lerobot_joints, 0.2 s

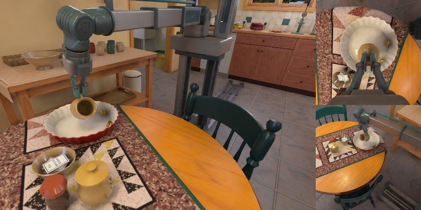R joints -4 89 235 225 -15 -93 -74, 955 8 896, -5 -26 -96, -98 20 0, 7. Torso joints 647. Camera 1272 537 1155, -74 -49 -47, -57 82 4
{"j1.pos": -4.2, "j2.pos": 88.7, "j3.pos": 234.8, "j4.pos": 224.8, "j5.pos": -14.8, "j6.pos": -92.8, "j7.pos": -74.3, "grip.pos": 8, "t1.pos": 647.4}

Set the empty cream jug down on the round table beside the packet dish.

{"j1.pos": -1.6, "j2.pos": 89.2, "j3.pos": 228.9, "j4.pos": 219.0, "j5.pos": -3.8, "j6.pos": -89.8, "j7.pos": -75.1, "grip.pos": 0, "t1.pos": 647.4}
